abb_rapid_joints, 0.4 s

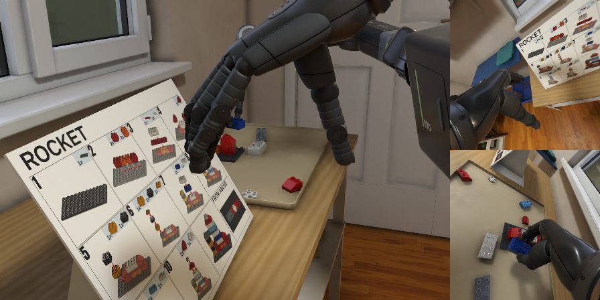R joints 133 76 -122 91 125 -62 -53, 505 -391 89, -1 0 -100, 53 85 -1, 25, tips 15 25 124, 24 65 126, 6 66 125, -10 42 56, -22 42 51. L joints 122 89 -64 115 93 -97 26, 399 422 279, 0 0 -100, -100 0 0, 96, tips 15 12 123, 21 -106 124, 4 -106 125, -13 -107 122, -28 -104 102. Torso joints 138. Base. Camera 400 788 406, 10 -94 -32, -99 -10 -3
T_ROB_R: MoveAbsJ [133.1,75.9,-122.0,91.3,125.4,-62.4,-52.8], vmax, fine, tool0;
T_ROB_R: g_MoveTo 25.4;
T_ROB_R: Set_thumb [14.7,24.8,124.0];
T_ROB_R: Set_index [23.6,64.8,125.9];
T_ROB_R: Set_middle [5.7,65.6,124.9];
T_ROB_R: Set_ring [-10.1,41.6,56.5];
T_ROB_R: Set_little [-21.8,41.8,51.4];
T_ROB_L: MoveAbsJ [122.2,89.5,-64.1,115.4,93.0,-97.0,26.0], vmax, fine, tool0;
T_ROB_L: g_MoveTo 96.0;
T_ROB_L: Set_thumb [15.1,12.0,123.1];
T_ROB_L: Set_index [21.1,-105.7,124.2];
T_ROB_L: Set_middle [4.0,-106.2,125.3];
T_ROB_L: Set_ring [-12.5,-106.9,121.6];
T_ROB_L: Set_little [-28.1,-104.4,102.2];
Set_torso [138.4];
Set_base [0.0,0.0,0.0];

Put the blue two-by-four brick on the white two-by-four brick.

T_ROB_R: MoveAbsJ [123.6,60.9,-116.7,75.4,136.9,-69.4,-72.3], vmax, fine, tool0;
T_ROB_R: g_MoveTo 10.8;
T_ROB_R: Set_thumb [18.9,58.1,111.3];
T_ROB_R: Set_index [21.2,46.3,119.1];
T_ROB_R: Set_middle [5.3,51.3,118.2];
T_ROB_R: Set_ring [-10.4,42.9,55.7];
T_ROB_R: Set_little [-21.4,41.8,51.3];
T_ROB_L: MoveAbsJ [122.2,89.5,-64.0,115.4,93.1,-97.0,26.0], vmax, fine, tool0;
